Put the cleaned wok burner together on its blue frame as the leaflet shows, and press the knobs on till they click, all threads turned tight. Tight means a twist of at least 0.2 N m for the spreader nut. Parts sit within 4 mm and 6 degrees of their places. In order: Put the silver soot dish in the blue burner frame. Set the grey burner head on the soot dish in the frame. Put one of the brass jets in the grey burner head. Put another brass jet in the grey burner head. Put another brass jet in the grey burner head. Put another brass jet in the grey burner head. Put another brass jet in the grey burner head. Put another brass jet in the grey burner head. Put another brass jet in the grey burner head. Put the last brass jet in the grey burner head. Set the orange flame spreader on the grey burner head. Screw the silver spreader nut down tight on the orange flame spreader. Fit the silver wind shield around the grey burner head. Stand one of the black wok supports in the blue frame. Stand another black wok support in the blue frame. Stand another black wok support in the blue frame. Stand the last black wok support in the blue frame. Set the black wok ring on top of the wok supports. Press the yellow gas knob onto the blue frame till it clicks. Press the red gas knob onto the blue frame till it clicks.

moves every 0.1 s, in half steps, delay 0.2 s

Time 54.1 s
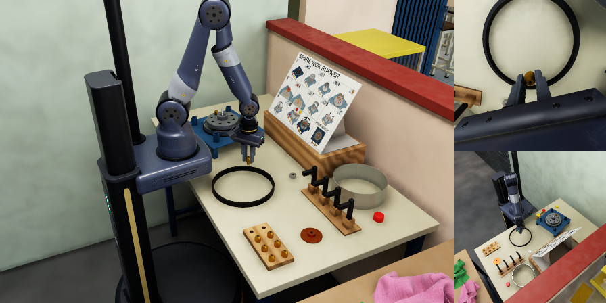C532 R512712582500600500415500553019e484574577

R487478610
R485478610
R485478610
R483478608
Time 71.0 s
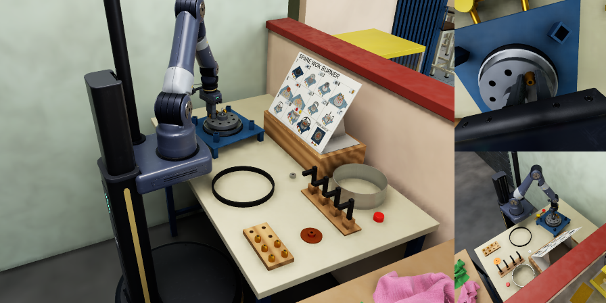C532 R474715670500600500438500579019e462585628

R500500498500500500508
hold
hold
hold
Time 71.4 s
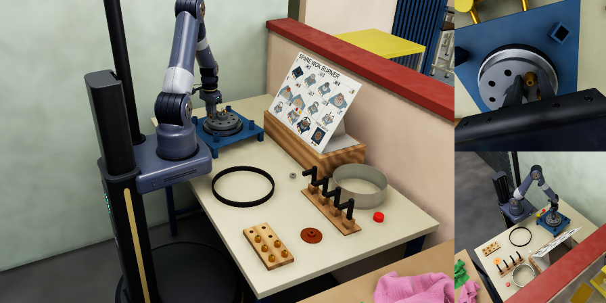C532 R474716670500600499438500579027e462585628

hold
R500478498
R502456496
R510442482502502500500
R522440464500504500500
R538458438500506500500
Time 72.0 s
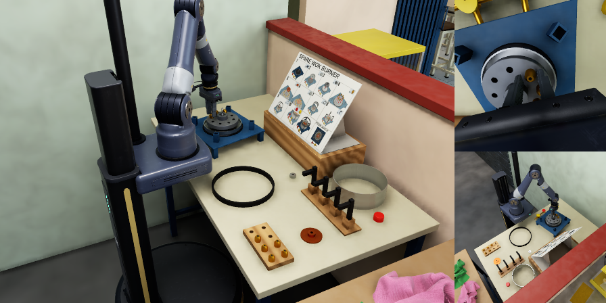C532 R475708669500600500439500579027e461581622

R552480416500508500500
R560496404500508500500
R558506406500508500500
R558510404500508500500
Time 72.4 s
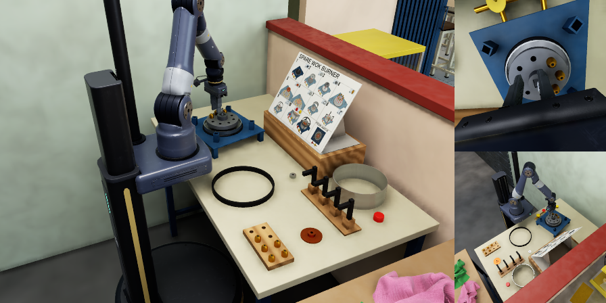C532 R484702655500600500442499582027e464575609

R557512402498508500500
R557514398498510500500
R555514400498510500500
R551514400500508498500
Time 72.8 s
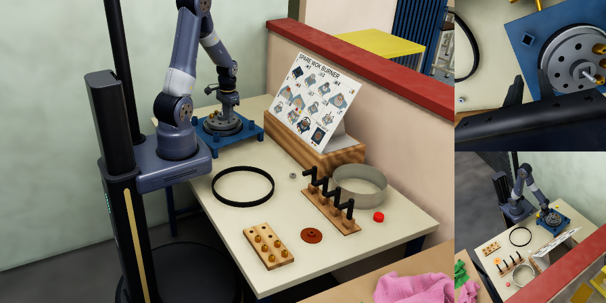C532 R496704634499600500448499585027e470573601

R549514398500508498500
R543514396498510498500
R539516394498510500500
R535518392498510500500
